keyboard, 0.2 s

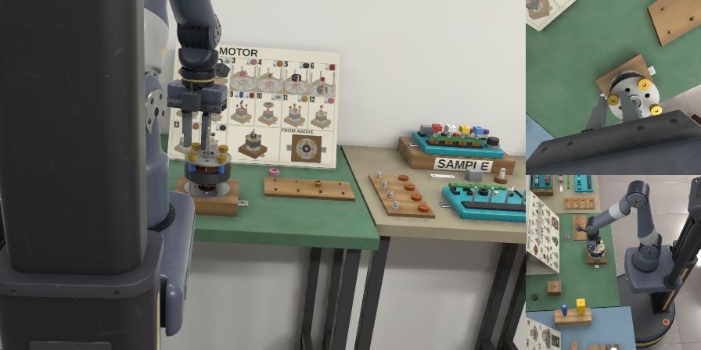R -111 369 1038, 0 100 0, 97 0 -23, 25. Base. Camera 491, 3 38 92, 100 -7 0

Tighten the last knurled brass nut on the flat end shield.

> r1 q22
